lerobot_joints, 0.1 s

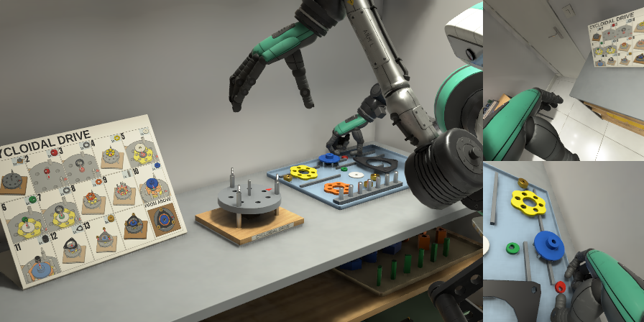R joints -4 55 65 51 67 -80 -64, 251 -781 807, 1 -1 -100, 100 -8 1, 16, tips 17 25 106, 17 69 107, 6 43 74, -10 40 66, -22 39 60. L joints 111 35 -49 86 66 -113 38, 540 188 1248, 0 0 -100, -100 0 0, 96, tips 15 12 123, 21 -106 124, 4 -106 125, -13 -107 122, -28 -104 102. Torso joints 210. Base. Camera 624 1385 1572, -2 -94 -34, -100 3 0
{"right_j1.pos": -4.2, "right_j2.pos": 55.0, "right_j3.pos": 64.8, "right_j4.pos": 51.3, "right_j5.pos": 67.3, "right_j6.pos": -80.2, "right_j7.pos": -64.3, "right_grip.pos": 17, "right_thumb_x.pos": 17.1, "right_thumb_y.pos": 25.3, "right_thumb_z.pos": 106.1, "right_index_x.pos": 17.3, "right_index_y.pos": 69.3, "right_index_z.pos": 107.4, "right_middle_x.pos": 6.2, "right_middle_y.pos": 43.3, "right_middle_z.pos": 74.5, "right_ring_x.pos": -10.2, "right_ring_y.pos": 40.2, "right_ring_z.pos": 66.3, "right_little_x.pos": -21.7, "right_little_y.pos": 38.6, "right_little_z.pos": 59.7, "left_j1.pos": 111.0, "left_j2.pos": 35.3, "left_j3.pos": -48.6, "left_j4.pos": 86.2, "left_j5.pos": 65.6, "left_j6.pos": -112.8, "left_j7.pos": 38.1, "left_grip.pos": 100, "left_thumb_x.pos": 15.1, "left_thumb_y.pos": 12.0, "left_thumb_z.pos": 123.1, "left_index_x.pos": 21.1, "left_index_y.pos": -105.7, "left_index_z.pos": 124.2, "left_middle_x.pos": 4.0, "left_middle_y.pos": -106.2, "left_middle_z.pos": 125.3, "left_ring_x.pos": -12.5, "left_ring_y.pos": -106.9, "left_ring_z.pos": 121.5, "left_little_x.pos": -28.1, "left_little_y.pos": -104.4, "left_little_z.pos": 102.2, "t1.pos": 210.5, "forward.pos": 0.0, "left.pos": 0.0, "turn_left.pos": 0.0}

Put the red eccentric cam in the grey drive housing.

{"right_j1.pos": -4.0, "right_j2.pos": 54.9, "right_j3.pos": 64.6, "right_j4.pos": 51.0, "right_j5.pos": 67.3, "right_j6.pos": -79.9, "right_j7.pos": -64.5, "right_grip.pos": 17, "right_thumb_x.pos": 17.0, "right_thumb_y.pos": 24.8, "right_thumb_z.pos": 105.8, "right_index_x.pos": 17.2, "right_index_y.pos": 69.5, "right_index_z.pos": 107.4, "right_middle_x.pos": 6.2, "right_middle_y.pos": 43.4, "right_middle_z.pos": 74.8, "right_ring_x.pos": -10.3, "right_ring_y.pos": 39.6, "right_ring_z.pos": 66.0, "right_little_x.pos": -21.4, "right_little_y.pos": 38.5, "right_little_z.pos": 59.7, "left_j1.pos": 111.0, "left_j2.pos": 35.3, "left_j3.pos": -48.6, "left_j4.pos": 86.2, "left_j5.pos": 65.6, "left_j6.pos": -112.8, "left_j7.pos": 38.1, "left_grip.pos": 100, "left_thumb_x.pos": 15.1, "left_thumb_y.pos": 12.0, "left_thumb_z.pos": 123.1, "left_index_x.pos": 21.1, "left_index_y.pos": -105.7, "left_index_z.pos": 124.2, "left_middle_x.pos": 4.0, "left_middle_y.pos": -106.2, "left_middle_z.pos": 125.3, "left_ring_x.pos": -12.5, "left_ring_y.pos": -106.9, "left_ring_z.pos": 121.5, "left_little_x.pos": -28.1, "left_little_y.pos": -104.4, "left_little_z.pos": 102.2, "t1.pos": 210.5, "forward.pos": 0.0, "left.pos": -0.1, "turn_left.pos": 0.0}
